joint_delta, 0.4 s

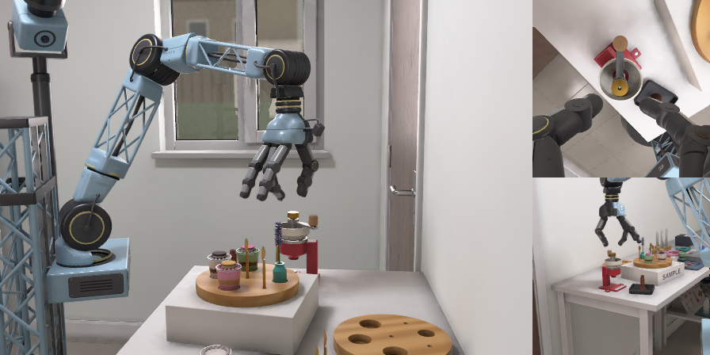R joints -11 23 -64 91 21 77 99, 559 -375 220, 2 -3 -100, -90 -44 0, 43, tips 0 -34 175, 30 111 167, 0 32 177, -30 111 167. Torso joints 302. Camera 222 -1555 417, 23 96 -14, 97 -23 -1

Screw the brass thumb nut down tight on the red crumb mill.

R382373500549317414639517t500491501i500513491m500508501r500513491
